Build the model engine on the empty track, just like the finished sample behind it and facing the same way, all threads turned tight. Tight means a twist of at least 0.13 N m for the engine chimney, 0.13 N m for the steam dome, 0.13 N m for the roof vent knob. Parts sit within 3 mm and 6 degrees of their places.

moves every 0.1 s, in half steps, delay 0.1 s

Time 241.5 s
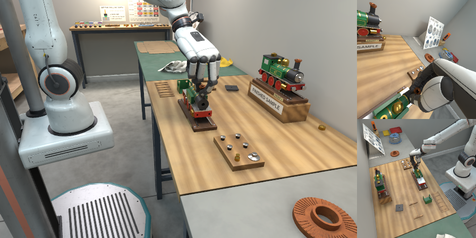C529 R524568425501600501556500417004t521553676i534578678m509580678r485560580l469560572e401474431

R504498501500596503500
R504498501500598503500
R504498501500602503500
R503498500502600504500
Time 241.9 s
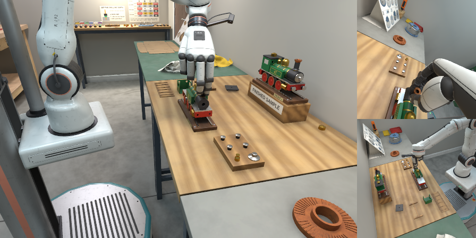C529 R524568425502600500486500401004t521553676i534578678m509580678r485560580l469560572e423475436

R501498498503602503500
R501498498502602501500
R501498498502602501500
R501498498503598503500
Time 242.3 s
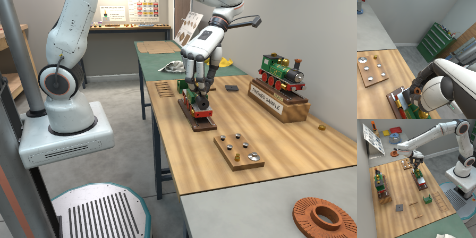C529 R525568425501600498415500447004t521553676i534578678m509580678r485560580l469560572e449485437

R498498499504586501500
R498498499503570500500
R498498499503540500500
R499498502503514500500
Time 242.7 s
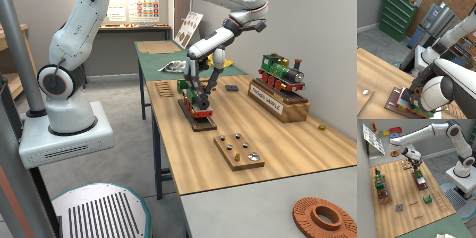C529 R525568425500600499400500495004t521553676i534578678m509580678r485560580l469560572e456489432

R499498502
Rt503513496i498493497m500492496r500501499
Rt502510497i499494498m500494497
Rt501504499i499498499m500498499
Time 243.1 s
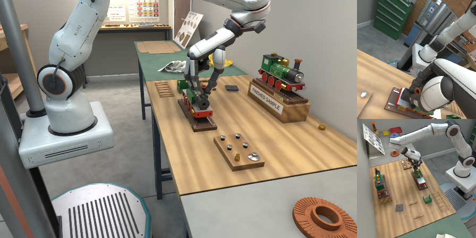C529 R525568425500600500400500496005t522553676i534578678m509580678r486561579l469560572e456489432

Rt499500500i499500500m499500500r500499500
Rt499499500i499501500m500501500
Rt500498500i500501500m500502500
Rt500498500i500502500m500502500
Rt500495500i500507500m500505500r500500502l500499502
Rt500491500i500512500m500509500r500499502l500500504
